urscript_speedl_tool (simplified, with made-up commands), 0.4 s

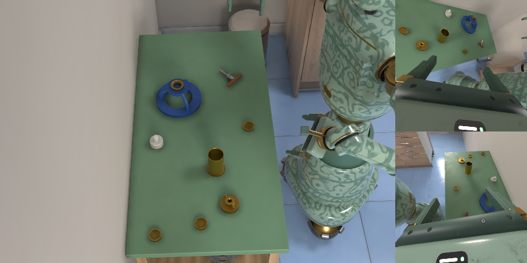R 126 1315 1509, -9 60 -80, -98 -21 -5, 110. L 256 1307 933, -47 67 57, 45 -37 81, 110. Base. Camera 1698, -3 81 59, 100 4 0

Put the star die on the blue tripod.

right: speedl(in_tool([0.001, 0.000, 0.000, 0.00, 0.01, 0.00]), a=5)
right: rq_move(0)
left: speedl(in_tool([0.000, 0.000, 0.000, 0.00, 0.00, 0.00]), a=5)
left: rq_move(0)
set_base([0.071, 0.124, 0.038])
